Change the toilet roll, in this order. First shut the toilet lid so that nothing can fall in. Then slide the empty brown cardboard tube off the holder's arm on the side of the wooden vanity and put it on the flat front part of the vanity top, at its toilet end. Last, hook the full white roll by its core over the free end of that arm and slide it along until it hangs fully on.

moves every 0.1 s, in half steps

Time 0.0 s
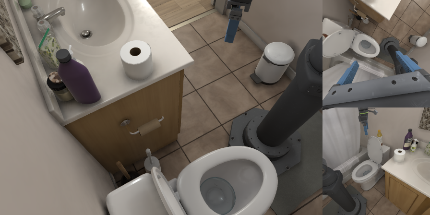C561 R541611372500600500529500596110

R500500500500500500460
R494510495497502497460
R486524486494506495460
R475544474486510491500
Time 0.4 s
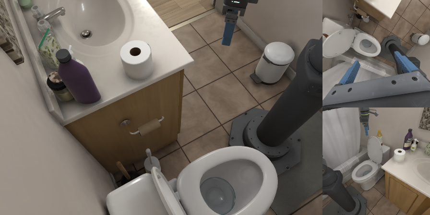C561 R539614370502600497532502595092

R464562462481514489460
R453574456477518486479
R450582451477520484500
R449586449476522482500
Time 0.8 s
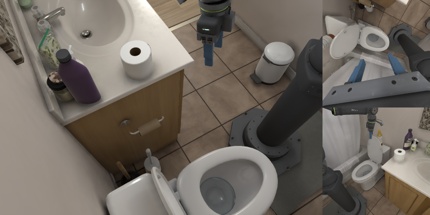C561 R529630361512597480545513589060

R449584449474524484500
R444586448474524484500
R445586447474526484500
R446584450476526485500
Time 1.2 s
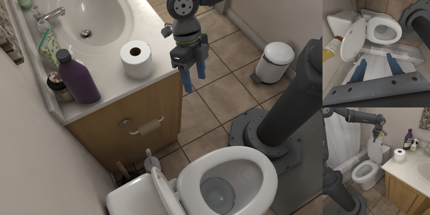C561 R518648350518590460562521576060

R446582450477526484500
R444584448477528484500
R443582450479528485500
R444582451479528485500
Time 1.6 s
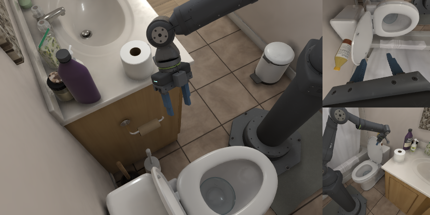C561 R506666339519580443578523558060

R443586450479530485500
R444582451480530486500
R443582450480530486500
R445582444479528485500
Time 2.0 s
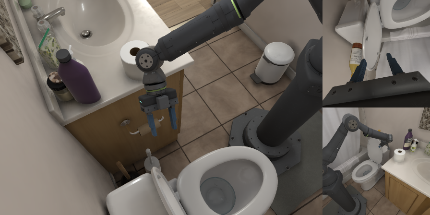C561 R494684328514569429591520537060

R451580441479528485500
R460578433482528485500
R472572424482526485500
R484562422485520487500
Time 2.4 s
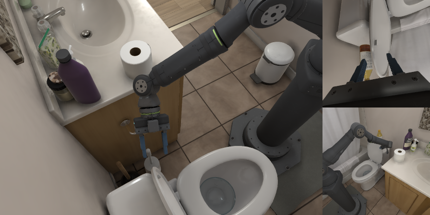C561 R487700314508557418598512518060

R494548430489514491500
R500534443494508495500
R502524457
R502516476
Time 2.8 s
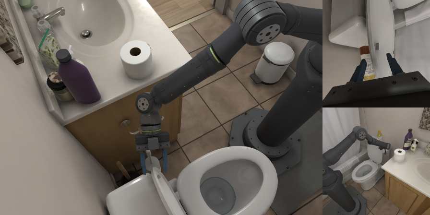C561 R486707303506554416599509512060

hold
hold
R503498500500498500480
R518498507499494504500
R536500517498490509500
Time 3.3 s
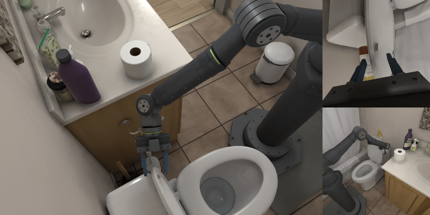C561 R488707303506554416598511514060

R559500529496486515500
R581500537493480518500
R595506542493476520500
R601510548492474522500
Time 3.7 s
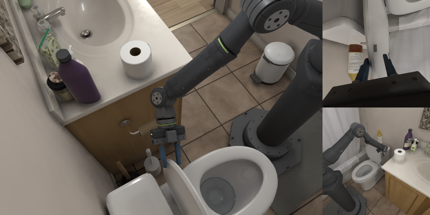C561 R503707310510551414594524525040

R600518549489476522500
R595524548489480522500
R595530548492480525500
R592536548495482525500
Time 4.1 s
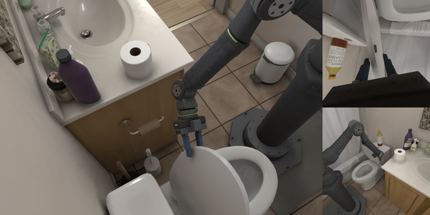C561 R524712321514547413583542537040

R587546546498482524500
R585554545499482526500
R579558542499482526500
R578564541499482526512
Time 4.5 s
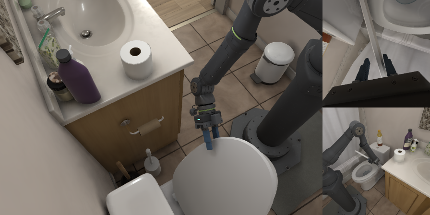C561 R542723330516549414568557545040

R573570537499484526500
R571578536501488527500
R564584533503490528500
R558584527504490527500
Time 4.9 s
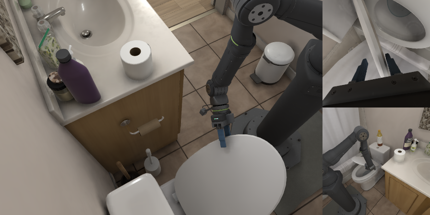C561 R557739338514552416551569551053

R552590525505488528500
R549594523506488531500
R540596520506490534500
R533594517507492535500
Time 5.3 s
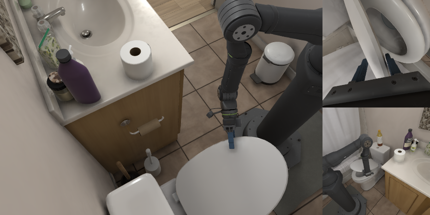C561 R568759343508557419530577557053

R528592513510494535500
R524582512510496532500
R519566511508496525500
R515550510507496519500
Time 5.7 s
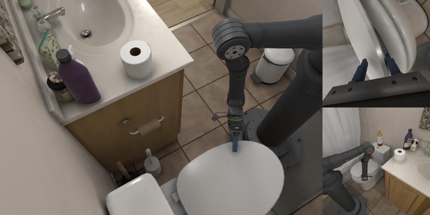C561 R573777345497563422509578562053

R509536510504498511500
R505528512
R501520511
R501512508
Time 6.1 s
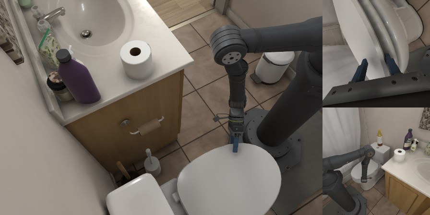C561 R574784348495564423505577564053

R501506508
R501506508
R499506510
R500504513
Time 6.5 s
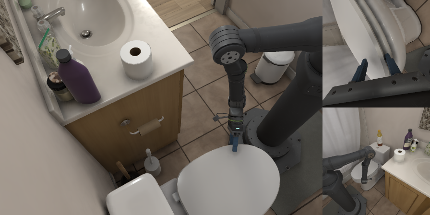C561 R574785349495564423505577564053

R500502518
R503500521
R503498515
hold
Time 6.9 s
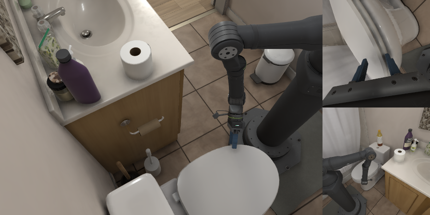C561 R575786353495564423505577564052

R499500502
hold
R500498503503500500523
R501488511504498495500
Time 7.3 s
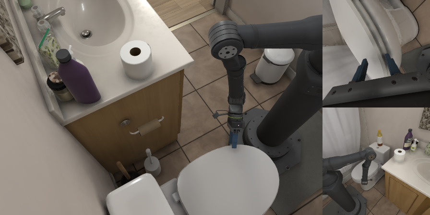C561 R575785353495564424505576564052

R498476524506494492500
R487462534510488491500
R476454538516482490500
R459456531521478497500
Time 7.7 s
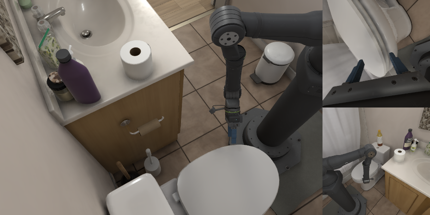C561 R572778360505570429504571570075

R446464521523474504500
R437468513525474508500
R434470510525476510500
R433470509525478513500
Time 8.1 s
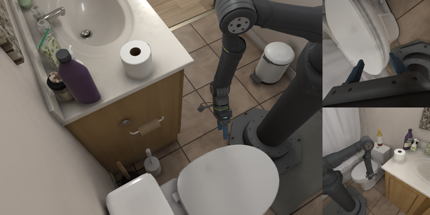C561 R560771363512582444488557581075

R434470510526480516500
R433470509527482517500
R431470511527484517500
R429468511525486520500
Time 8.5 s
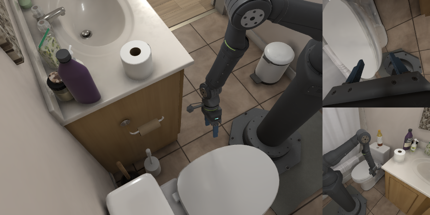C561 R545765365508592462470539587075

R427468509525488523500
R427468509524490525500
R424466510522490526500
R420464509521492528500
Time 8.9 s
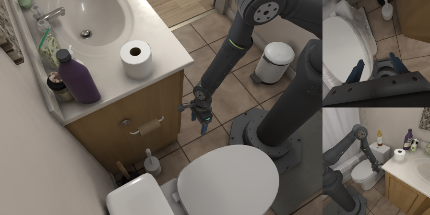C561 R530757368494597478458517589075

R418462507520494529500
R417464509516496531500
R411464510513496534500
R411470507510496535500
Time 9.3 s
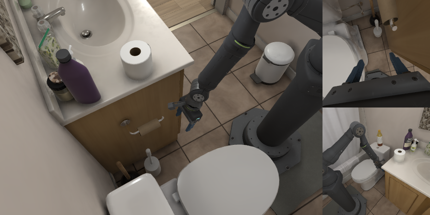C561 R512750370472595489453496588075

R407474506507496535500
R412484505503496531500
R421492504500498528500
R441496503498498522500
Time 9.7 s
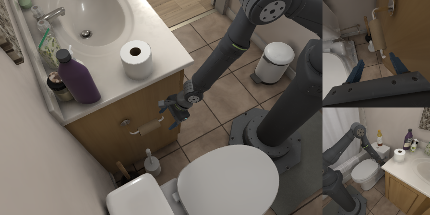C561 R493746370451587491453482587075

R459498502497498516500
R480500502
R494502501
hold
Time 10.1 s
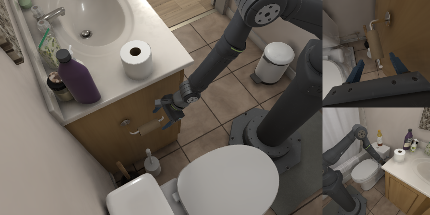C561 R487745371446583490454480587075

hold
R493510499
R483522496
R475530495
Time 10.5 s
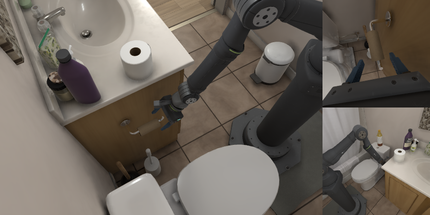C561 R485748370445583490454480587075

R472534493
R470536493
R471534494
R475530495
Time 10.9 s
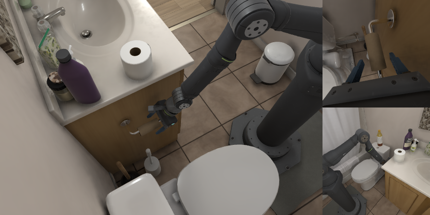C561 R479755369446583490454480587075

R483522496
R491510498
R497504500
hold
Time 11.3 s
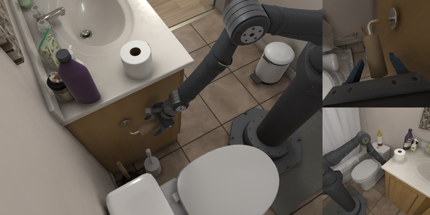C561 R477758368446583490454480587075

R500500500500500500465
hold
hold
hold
hold
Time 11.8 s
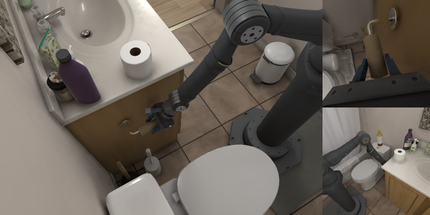C561 R477758368446583490454480587045

hold
hold
hold
R500500500500500500495
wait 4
R502486501
R509472505
